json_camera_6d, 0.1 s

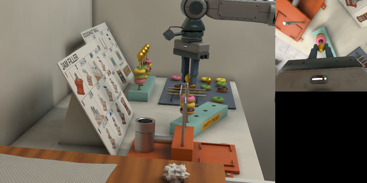R 160 -37 1293, -3 96 27, -59 -23 77, 25. Base. Camera 485, 2 -96 -27
{"arm": {"position": [0.160, -0.037, 1.293], "rotation": [-0.804, 0.138, -0.578, -0.593, -0.233, 0.770], "gripper": 0.025}, "base": [0.000, 0.000, 0.000]}

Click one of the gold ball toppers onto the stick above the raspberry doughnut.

{"arm": {"position": [0.161, -0.030, 1.290], "rotation": [-0.804, 0.138, -0.578, -0.594, -0.234, 0.770], "gripper": 0.000}, "base": [0.000, 0.000, 0.000]}
